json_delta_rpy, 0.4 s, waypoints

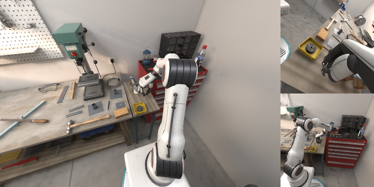R 567 -92 77, 1 0 -100, -2 100 0, 6, tips 22 52 176, 33 80 178, 9 78 177, -14 58 87, -30 57 78. Base. Head -18 45. Camera 19 131 684, 67 -21 -71, -30 -95 0

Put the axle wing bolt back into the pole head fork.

{"arm": {"position": {"x": 27.9, "y": 26.2, "z": 58.5}, "rotation": {"roll": 0.1, "pitch": 0.2, "yaw": 0.0}, "grip": 0.00, "thumb": {"thumb_x": 1.0, "thumb_y": 10.1, "thumb_z": -3.0}, "index": {"index_x": -1.0, "index_y": -6.0, "index_z": -1.9}, "middle": {"middle_x": -0.5, "middle_y": -4.8, "middle_z": -2.3}, "ring": {"ring_x": -1.2, "ring_y": 1.6, "ring_z": -5.8}, "little": {"little_x": -0.5, "little_y": 1.6, "little_z": -4.5}}, "base": {"forward": 0.2, "left": 0.0, "turn_left": 0.0}, "head": {"pan": -0.1, "tilt": 0.0}}
